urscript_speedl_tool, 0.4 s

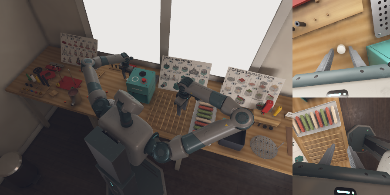R 188 1127 780, 0 100 0, -67 0 -75, 48. L -231 1417 1365, 0 100 0, 87 0 -49, 56. Base. Camera 1446, -3 78 62, 100 4 0

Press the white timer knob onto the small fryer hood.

speedl(in_tool([0.000, 0.000, 0.000, 0.00, 0.00, 0.00]), a=5) # right
rq_move(160) # right
speedl(in_tool([0.000, 0.000, 0.015, 0.00, 0.01, 0.00]), a=5) # left
rq_move(144) # left
set_base([0.000, 0.000, 0.000])
